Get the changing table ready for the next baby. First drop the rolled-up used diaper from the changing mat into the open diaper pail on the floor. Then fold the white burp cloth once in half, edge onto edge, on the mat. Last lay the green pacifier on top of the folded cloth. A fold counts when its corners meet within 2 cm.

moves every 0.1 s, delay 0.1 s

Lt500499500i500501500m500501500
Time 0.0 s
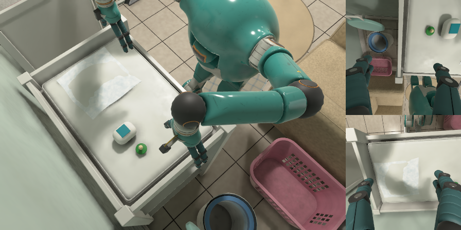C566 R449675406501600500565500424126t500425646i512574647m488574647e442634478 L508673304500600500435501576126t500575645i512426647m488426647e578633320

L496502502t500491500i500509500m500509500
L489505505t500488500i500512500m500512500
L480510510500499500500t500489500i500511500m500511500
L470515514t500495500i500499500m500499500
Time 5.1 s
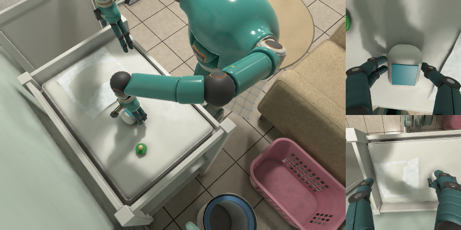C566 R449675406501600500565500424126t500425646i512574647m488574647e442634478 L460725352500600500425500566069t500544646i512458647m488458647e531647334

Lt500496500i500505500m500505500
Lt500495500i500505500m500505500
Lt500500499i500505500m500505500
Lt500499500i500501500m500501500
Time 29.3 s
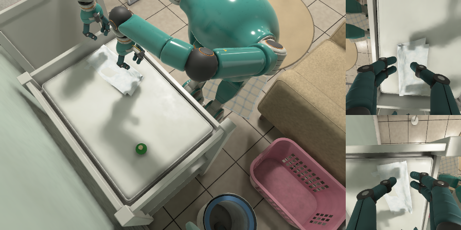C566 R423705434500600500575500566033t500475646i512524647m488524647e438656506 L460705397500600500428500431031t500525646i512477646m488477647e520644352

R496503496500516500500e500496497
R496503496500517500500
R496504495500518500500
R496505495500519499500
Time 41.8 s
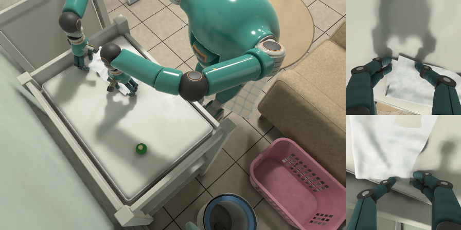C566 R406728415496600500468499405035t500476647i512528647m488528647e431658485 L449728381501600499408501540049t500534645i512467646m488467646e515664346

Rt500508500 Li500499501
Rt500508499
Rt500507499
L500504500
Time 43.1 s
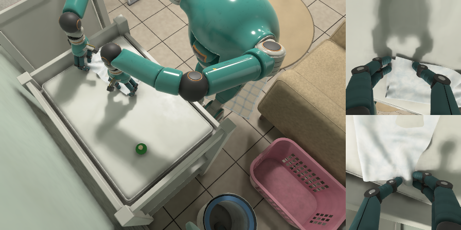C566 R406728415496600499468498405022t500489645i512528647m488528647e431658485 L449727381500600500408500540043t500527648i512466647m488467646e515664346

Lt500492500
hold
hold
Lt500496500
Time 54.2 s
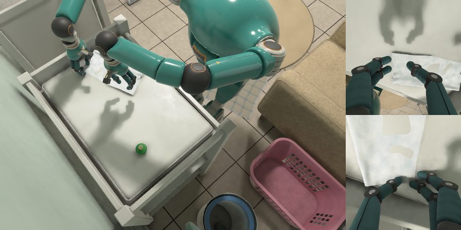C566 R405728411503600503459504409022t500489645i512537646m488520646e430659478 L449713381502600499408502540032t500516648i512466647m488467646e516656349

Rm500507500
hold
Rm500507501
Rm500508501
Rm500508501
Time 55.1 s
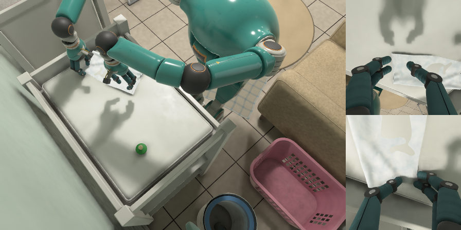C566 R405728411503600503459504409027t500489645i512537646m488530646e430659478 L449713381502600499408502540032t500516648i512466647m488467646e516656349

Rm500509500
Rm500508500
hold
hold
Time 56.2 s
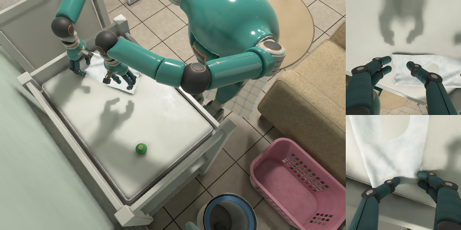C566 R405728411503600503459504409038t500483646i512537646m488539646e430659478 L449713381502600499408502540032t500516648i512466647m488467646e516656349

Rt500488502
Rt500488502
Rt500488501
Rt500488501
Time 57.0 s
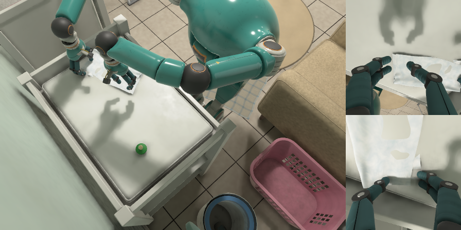C566 R405728411503600503459504409063t500459648i512537646m488541646e430659478 L449713381502600499408502540032t500516648i512466647m488467646e516656349

Rt500493500
R500503501500500500500t500494500
R500503501500500501500
R500503501500500501500t500496500
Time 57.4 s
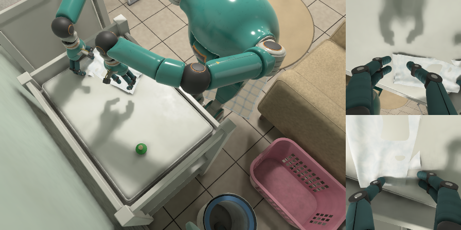C566 R405728411503600502459503409071t500450648i512537646m488541646e430660478 L449713381502600499408502540032t500516648i512466647m488467646e516656349

R500503501499500501500t500496500e501496501
Re501497502
hold
Rt500497500
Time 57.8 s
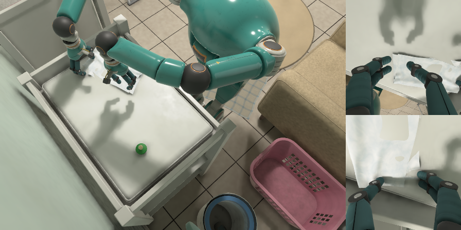C566 R405728411501600502459502409074t500448648i512537646m488541646e431658479 L449713381502600499408502540032t500516648i512466647m488467646e516656349

R500504501499500501500
hold
hold
R499504502t500497500
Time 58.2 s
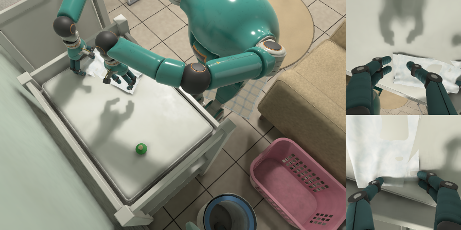C566 R405728411501600501459501409075t500447648i512537647m488541646e431658479 L449713381502600499408502540032t500516648i512466647m488467646e516656349

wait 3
Rt500498501
hold
Rt500497500
Rt500496500
R499504501
Rt500497500
Rt500497500
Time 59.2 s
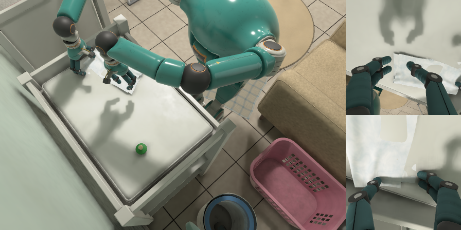C566 R405728411501600502459502409081t500442649i512537647m488541646e431658479 L449713381502600499408502540032t500516648i512466647m488467646e516656349

Rt500497500
Rt500497500
Rt500497500
Rt500497500
Rt500497500
Rt500497499
Rt500496499
Ri500501500
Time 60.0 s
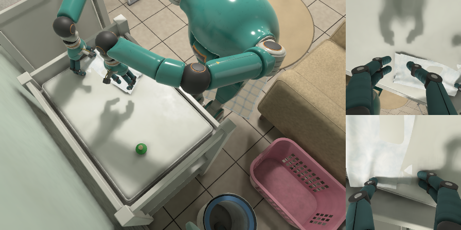C566 R405728411501600501459502409089t500434648i512537647m488541646e431658479 L449713381502600499408502540032t500516648i512466647m488467646e516656349

hold
Rt500498500i500502500
Rt500498500
R499502501t500498500i500502501
R499499501t500497499
R500495501t500496498i500503501
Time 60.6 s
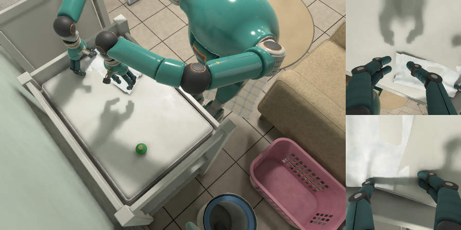C566 R405728411501600501459501409095t500428647i512538646m488541646e431659479 L449713381502600499408502540032t500516648i512466647m488467646e516656349

R500488500t500496498i500501500
R500483500t500498499i500499499
R500483500
R500486500i500499500
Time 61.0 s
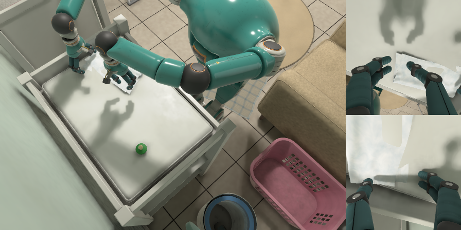C566 R405724411500600501459501409099t500424645i512539647m488541646e431657480 L449713381502600499408502540032t500516648i512466647m488467646e516656349

R500493500
hold
hold
Rt500495498i500508500m500493500
Rt500491496m500496502
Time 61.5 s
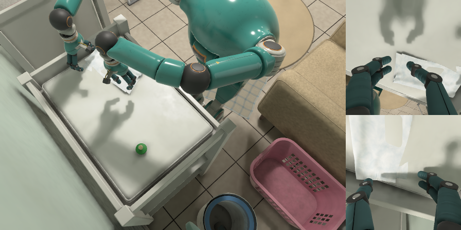C566 R405720411500600501459501409099t500424645i512538647m488541646e431656480 L449713381502600499408502540032t500516648i512466647m488467646e516656349

Rt500491496m500496502
Rt500492496m500496502
Rt500492495
Rt500492494m500495501
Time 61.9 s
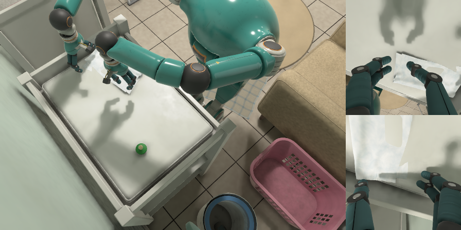C566 R405720411500600501459501409110t500414640i512546647m488536648e431656480 L449713381502600499408502540032t500516648i512466647m488467646e516656349

Rm500494501
Rt500497498m500494501
Rt500500501m500493500
Rt500500501m500492500
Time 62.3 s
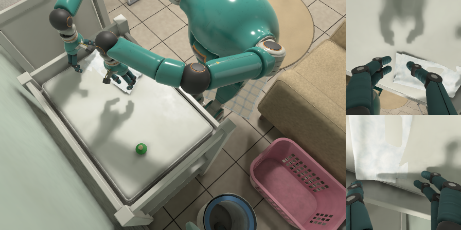C566 R405720411500600501459501409115t500406635i512546647m488529649e431656480 L449713381502600499408502540032t500516648i512466647m488467646e516656349

Rm500492499
Rm500492499
R500500501t500499500m500492499
R501502505500501500500m500493499
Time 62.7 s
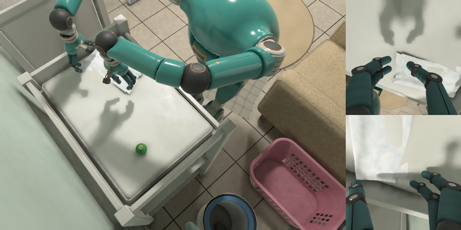C566 R405720411500600501459501409110t500407636i512546647m488520649e431656480 L449713381502600499408502540032t500516648i512466647m488467646e516656349

R502504509500502500500m500493499
R502506511500503500500m500493499
R502506512500503500500m500494499
R502506512500502500500m500496499
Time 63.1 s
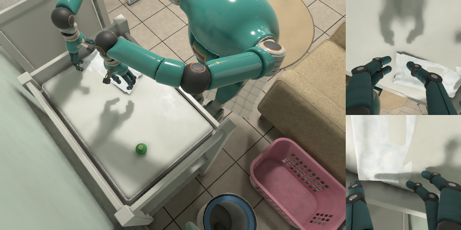C566 R405721414500600501456501410106t500406635i512546647m488512648e432657483 L449713381502600499408502540032t500516648i512466647m488467646e516656349

R502505512500502500500
R502505511499502500500
R501505509499502500500
R501503505
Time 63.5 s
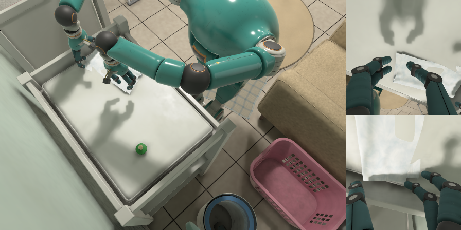C566 R406724419500600500453500412104t500406635i512546647m488508647e432657489 L449713381502600499408502540032t500516648i512466647m488467646e516656349

hold
Rt500499500
hold
R500501500
R500504501
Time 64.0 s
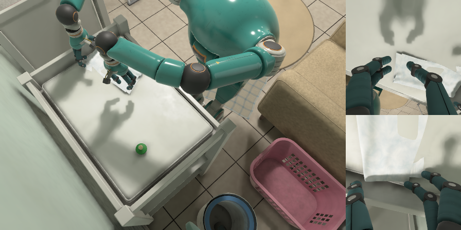C566 R407725420500600500453500412105t500405635i512546647m488508647e432658490 L449713381502600499408502540032t500516648i512466647m488467646e516656349

R500508501
R500510501
R500509500
R500505500
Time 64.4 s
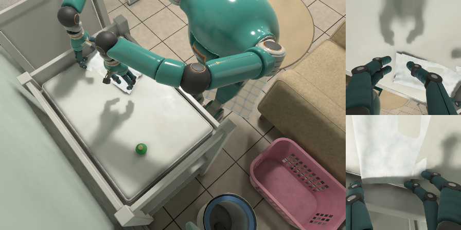C566 R407728421500600500453500412105t500405634i512546647m488508647e432659490 L449713381502600499408502540032t500516648i512466647m488467646e516656349

hold
R500503501501501500500
hold
R500503501501500500500
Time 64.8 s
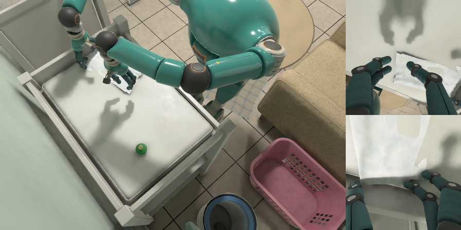C566 R407728421500600499452499412104t500405634i512546647m488507646e432659490 L449713381502600499408502540032t500516648i512466647m488467646e516656349

Rm500504500
hold
Rm500508502
Rm500509503
Rm500509503
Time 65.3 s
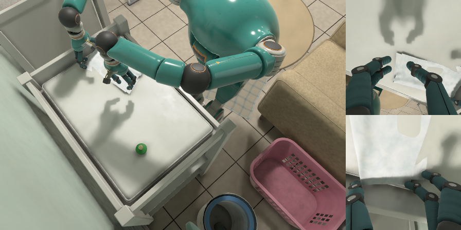C566 R407728421499600499452499412106t500405634i512546646m488510646e432659491 L449713381502600499408502540032t500516648i512466647m488467646e516656349

Rm500509503
Rm500509503
Rm500509503
Rm500509502
Rm500509502
Rm500509502
Rm500510502
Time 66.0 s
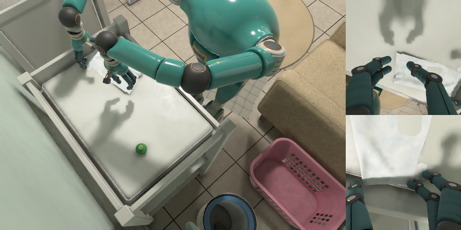C566 R407728421499600500452499412109t500405634i512547647m488515646e432659491 L449713381502600499408502540032t500516648i512466647m488467646e516656349

hold
Rm500510502
Rm500510502
hold
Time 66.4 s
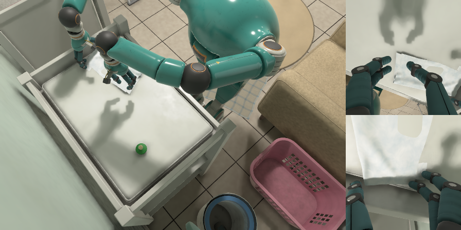C566 R407728421499600500452499412111t500405634i512546647m488519647e432659491 L449713381502600499408502540032t500516648i512466647m488467646e516656349

Rm500510502
Rm500510502
hold
Rm500510502
Rm500510502
hold
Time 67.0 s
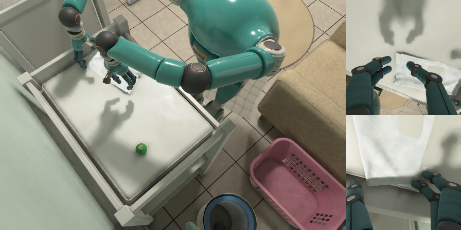C566 R407728421499600500452499412114t500405635i512547647m488525647e432659491 L449713381502600499408502540032t500516648i512466647m488467646e516656349

Rm500510502
Rm500510501
hold
Rm500510501
Rt500500501m500510501
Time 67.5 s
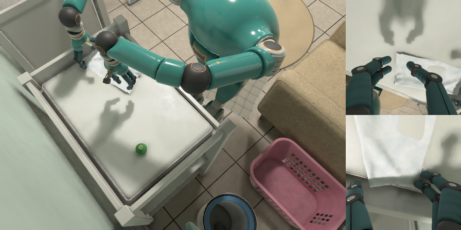C566 R407728421499600500452499412116t500406635i512547647m488530647e432659491 L449713381502600499408502540032t500516648i512466647m488467646e516656349

Rm500510501
Rm500510501
Rm500510501
Rm500510500
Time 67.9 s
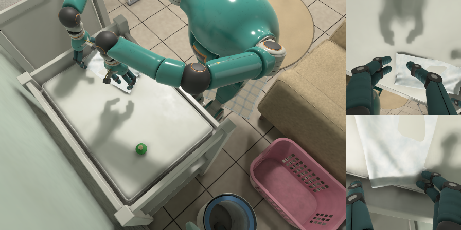C566 R407728421499600499452499412119t500406635i512547647m488536647e432659491 L449713381502600499408502540032t500516648i512466647m488467646e516656349

Rm500510500
Rm500510500
Rm500510500
Rm500508500
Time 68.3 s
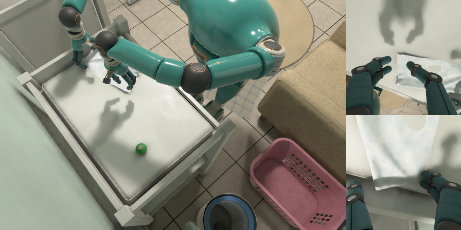C566 R407728421499600499452499412123t500406635i512546647m488545647e432659491 L449713381502600499408502540032t500516648i512466647m488467646e516656349

Rm500506500
hold
hold
R500500500t500501500e501496499
R500497500t500501501
